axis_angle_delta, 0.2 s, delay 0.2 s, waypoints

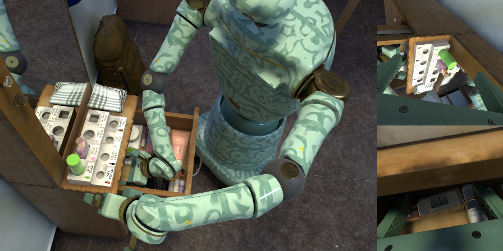R 624 -101 40, 53 -65 -54, -73 -68 10, 92. L 740 96 359, 14 -60 -78, 59 -58 56, 110. Base. Camera 801 358 1133, -39 -35 -85, -75 65 8

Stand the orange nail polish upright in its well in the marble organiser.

right position: -2.2 2.3 -0.2; rotation: 0.59 0.80 -0.10 10.1; gripper: 9.2
left position: 0.0 0.0 0.0; rotation: 0.41 -0.82 -0.40 0.3; gripper: 11.0
base: 0.0 0.0 0.0
